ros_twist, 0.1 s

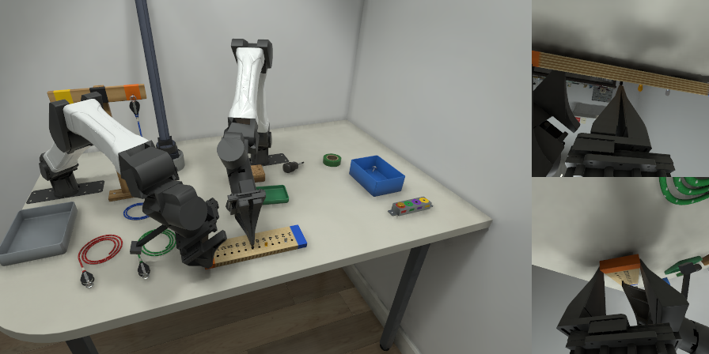R 461 48 22, -10 59 -80, -99 2 14, 59. L 467 154 36, 80 -1 -60, 3 100 1, 1. Camera 983 15 536, -81 27 -53, 31 95 0

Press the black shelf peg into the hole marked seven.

right_twist: {linear: {x: -0.008, y: 0.004, z: 0.000}, angular: {x: 0.00, y: 0.02, z: 0.02}}
right_gripper: {position: 0.049}
left_twist: {linear: {x: -0.014, y: 0.004, z: -0.034}, angular: {x: 0.03, y: 0.06, z: 0.00}}
left_gripper: {position: 0.000}
